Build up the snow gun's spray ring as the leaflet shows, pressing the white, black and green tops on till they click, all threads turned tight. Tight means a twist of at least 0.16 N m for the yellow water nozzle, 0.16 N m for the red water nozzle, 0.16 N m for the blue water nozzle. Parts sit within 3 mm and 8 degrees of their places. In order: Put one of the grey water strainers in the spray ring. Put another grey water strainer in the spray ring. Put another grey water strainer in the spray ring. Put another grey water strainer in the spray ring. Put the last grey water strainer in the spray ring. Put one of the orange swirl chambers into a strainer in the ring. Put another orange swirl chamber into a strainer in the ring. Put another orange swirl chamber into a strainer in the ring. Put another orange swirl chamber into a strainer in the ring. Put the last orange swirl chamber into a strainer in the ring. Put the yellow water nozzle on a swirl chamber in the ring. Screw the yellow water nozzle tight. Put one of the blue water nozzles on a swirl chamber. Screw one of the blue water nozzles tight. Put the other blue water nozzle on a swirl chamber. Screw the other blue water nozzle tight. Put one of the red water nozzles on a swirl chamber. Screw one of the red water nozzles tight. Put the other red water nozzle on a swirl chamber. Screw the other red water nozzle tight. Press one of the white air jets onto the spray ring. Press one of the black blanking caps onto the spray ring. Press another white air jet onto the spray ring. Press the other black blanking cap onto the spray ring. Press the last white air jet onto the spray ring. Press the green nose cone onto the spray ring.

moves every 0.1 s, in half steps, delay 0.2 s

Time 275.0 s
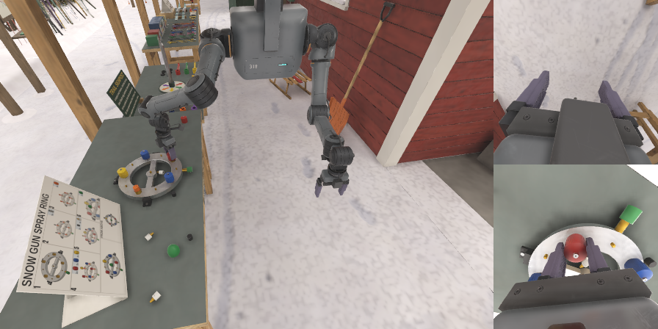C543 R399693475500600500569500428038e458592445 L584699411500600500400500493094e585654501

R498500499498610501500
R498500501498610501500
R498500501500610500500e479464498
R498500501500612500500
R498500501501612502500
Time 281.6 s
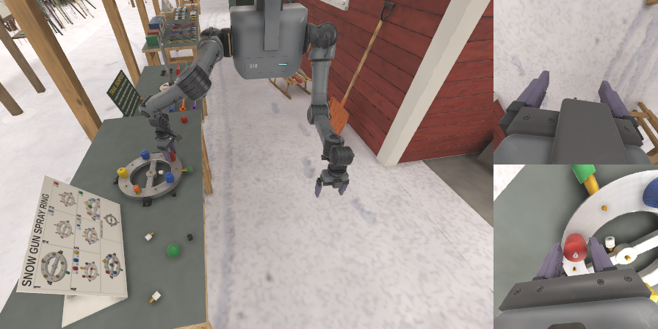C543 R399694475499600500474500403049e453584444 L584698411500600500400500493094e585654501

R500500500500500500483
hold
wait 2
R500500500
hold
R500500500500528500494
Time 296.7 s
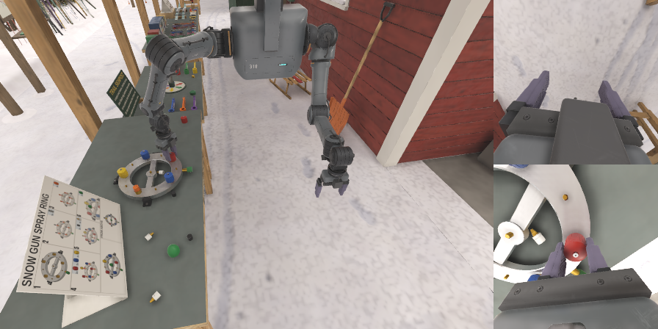C543 R399694475500600500556500583038e431561451 L584699411500600500400500493094e585654501

R499500502500592500500
R501500502500574500500
R501500502500548500500
R501500502500526500500
hold
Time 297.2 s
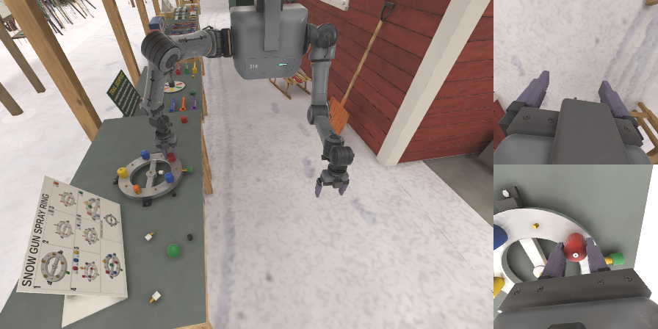C543 R399694475500600500600500507038e429560453 L584698411500600500400500493094e585654501

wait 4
R501500498
hold
hold
R501500496500502500516
hold
hold
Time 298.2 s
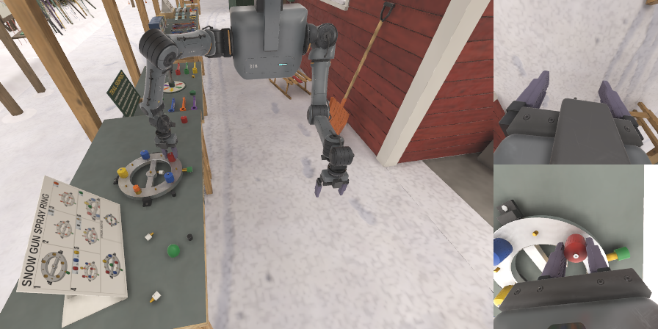C543 R399694475500600500600500496038e428559453 L583699411500600500400500493094e585654501

hold
hold
hold
R501486502
R501462502
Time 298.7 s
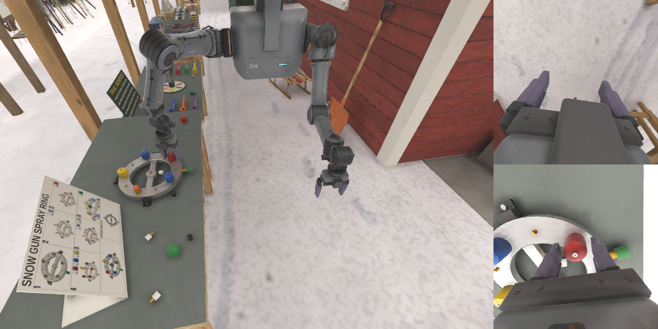C543 R399694474500600500600500496054e428559453 L584699411500600500400500493094e585654501

R498448515500496500500
R498448542500488500500
R496462572500468500500
R496486595500444500500
R495502606500424500500
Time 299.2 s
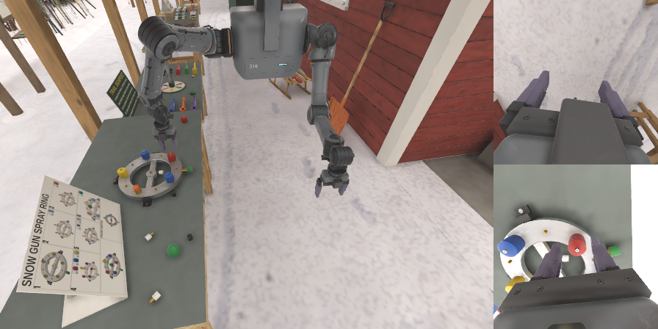C543 R398683483500600500600500508054e429551455 L584698411500600500400500493094e585654501

R494506608500412500500
R494506608500408500500
R496506607500406500500
R496506607500406500500
R496506607500406500500
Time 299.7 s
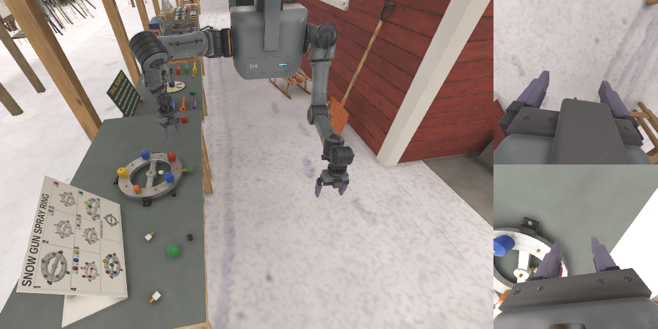C543 R397684510500600500570500572054e417561459 L584698411500600500400500493094e585654501

R496506607500406500500
R494506608500406500500
R494506608500404500500
R496506607500404500500
R496506607500406500500
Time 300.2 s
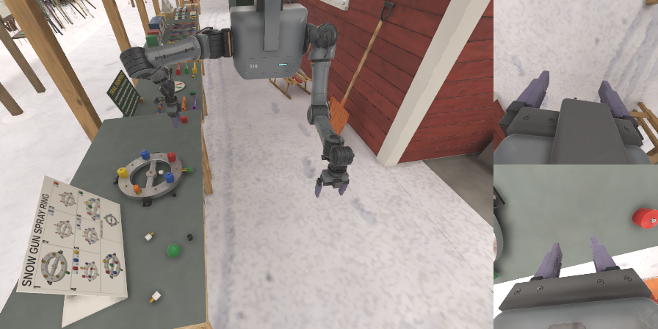C543 R395686543500600500479500598054e393579480 L584698411500600500400500493094e585654501

R496504607500406500500
R496508601500408500500
R496514593500410500500
R498524571500424500500
R498532542500448500500
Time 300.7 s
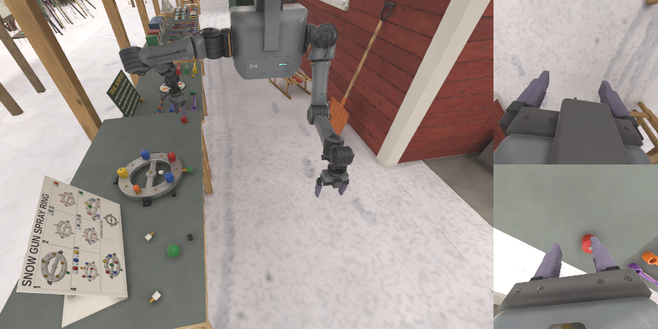C543 R394688571500600500411500546054e380583509 L584698411500600500400500493094e585654501

R499530517500470500500
hold
hold
hold
R498514501
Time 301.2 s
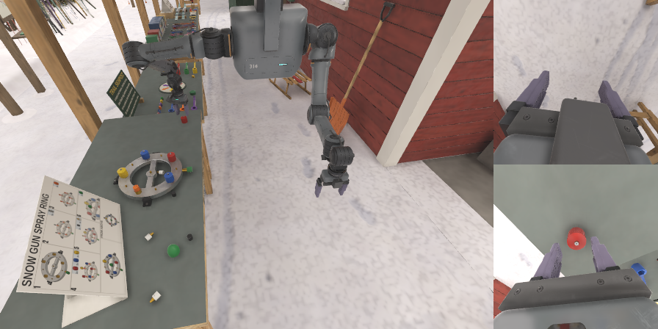C543 R394693577500600499402500522054e378583519 L584698411500600500400500493094e585654501

R499528502e495494526
R499536502
R500540500
R500532500
R500520500
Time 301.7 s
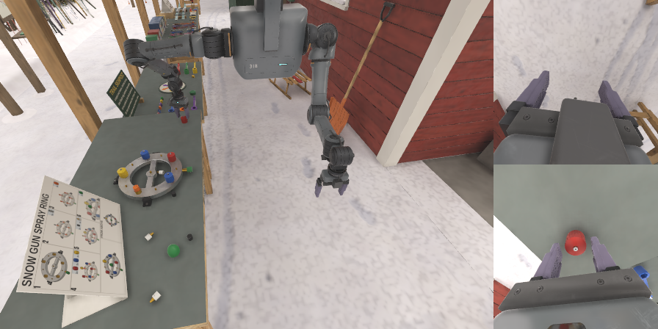C543 R393700577500600499402500522054e378582523 L584699411500600500400500493094e585654501

R500510500
hold
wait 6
R501500502500498500479
hold
hold
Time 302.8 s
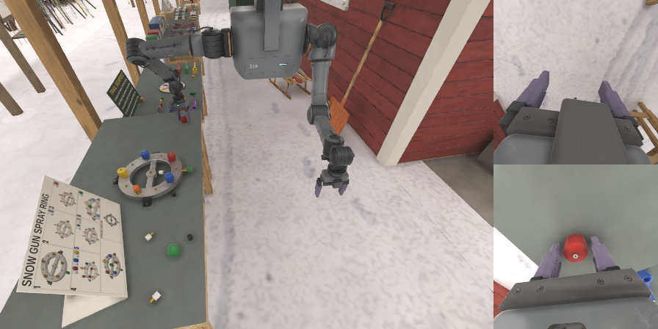C543 R393704578500600500402500522054e377582527 L584698411500600500400500493094e585654501

hold
hold
hold
hold
hold
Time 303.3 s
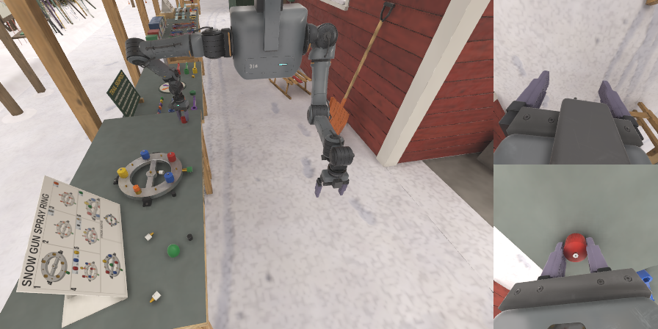C543 R393704578500600500402500521038e377582527 L584698411500600500400500493094e585654501

R500490492
R498472478
R493464454500494500500e503488432
R487466427500484500500e511482409
R485470406500472500500
R485476400500458500500
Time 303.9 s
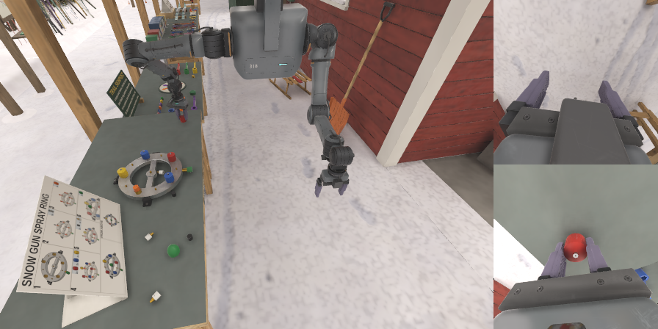C543 R393699573500600500402500519038e378581518 L584699411500600500400500493094e585654501

R484480396500448500500
R484482396500444500500
R485482398500440500500
R484484396500438500500
R486486396500440500500
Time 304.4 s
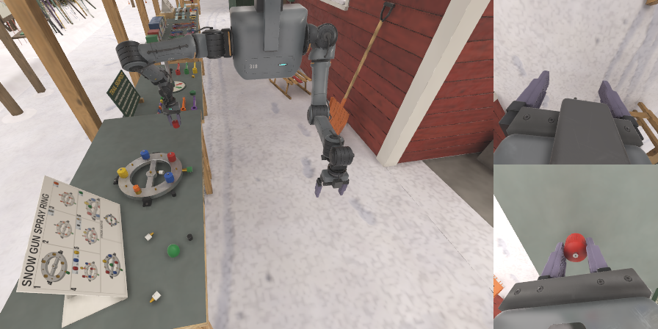C543 R389692545500600500402500479038e388575488 L584698411500600500400500493094e585654501

R486486396500440500500
R484486396500440500500
R484488396499438498500
R484488396500438500500
R484488396500440500500
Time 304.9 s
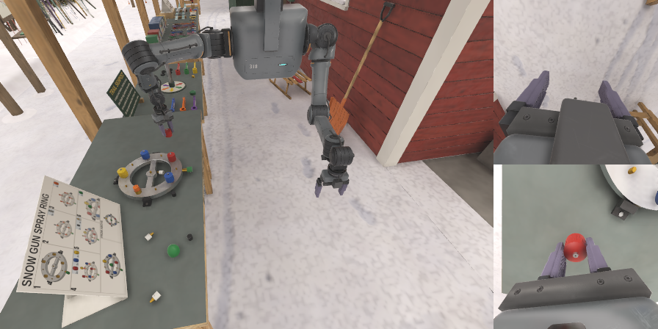C543 R385688516500600500431500428038e406569465 L584698411500600500400500493094e585654501

R484488394500440500500
R484488394498440501500e554488472
R484490396498440501500e546490478
R482490397500440500500
R482490397500438500500
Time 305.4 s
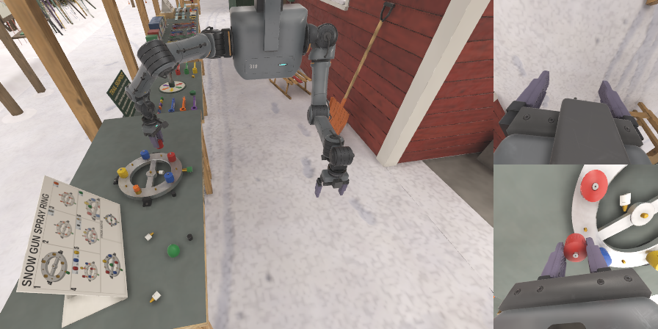C543 R381684487500600500483500401038e425566453 L584698411500600500400500493094e585654501

R484490396500438500500
R484492396500440500500e526510488
R484494394498440501500e513510494
R484494394498440501500e509516495
R484496396500440500500e501522498
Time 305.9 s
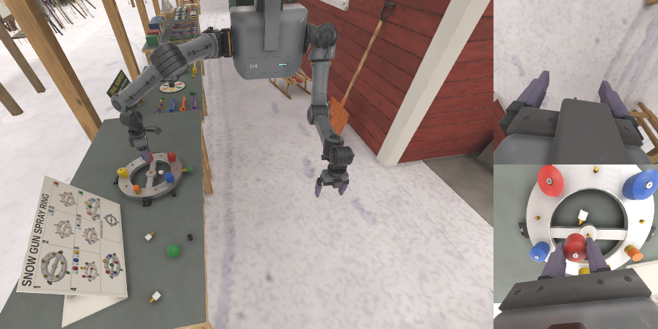C543 R376682458500600500541500409038e435567449 L584698411500600500400500493094e585654501

R485500400500444500500e492524500
R485504406498452501500e481526506
R488510424498462501500e481532506
R491518448498476501500e484540503
R496518472498488501500e492536502
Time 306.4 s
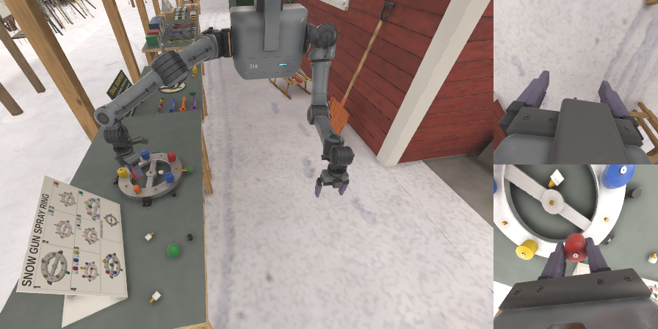C543 R372682430500600500582500443038e433573449 L584698411500600500400500493094e585654501

R497510490e496518501 Le500500500
R499502496
R498500501500500500500
hold
hold
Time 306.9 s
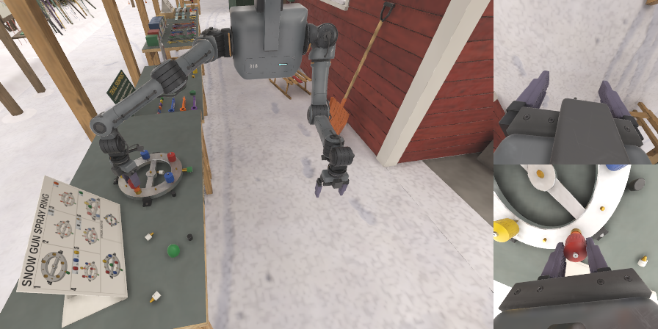C543 R371685422500600499589500454038e431580450 L584699411500600500400500493094e585654501

R502504499
R501510498
R499514498
R498518501
R500520500
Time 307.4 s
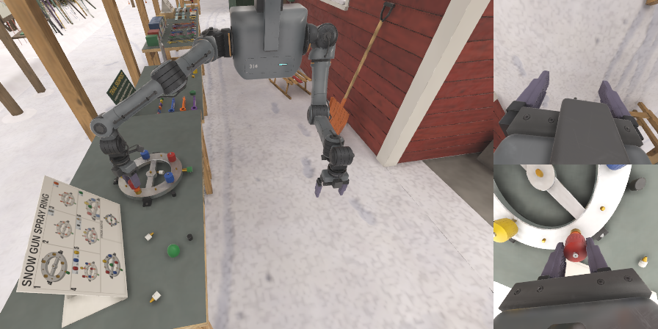C543 R371686422500600499589500454038e431581450 L584698411500600500400500493094e585654501

R500520500
R500520500
R500516500
R500512500e502518501
R500510500e500520500
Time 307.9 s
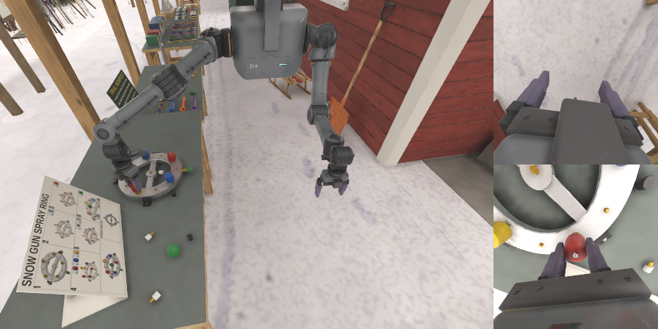C543 R371692422500600499589500454038e430585451 L584698411500600500400500493094e585654501

hold
hold
R498500501500546500500
R498502501500594500500
R500502500500610500500
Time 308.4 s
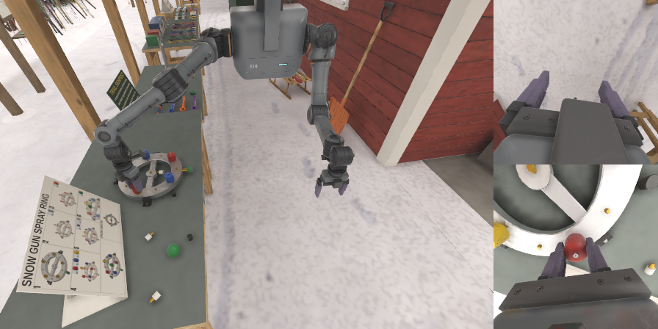C543 R371693422500600499587500450038e430588451 L584698411500600500400500493094e585654501

R500502500500610500500e488482501
R500502500500608500500e494492502
R500500500500608500500e496498499
R500500500500610500500e496500499
R500500500500610500500e496500499
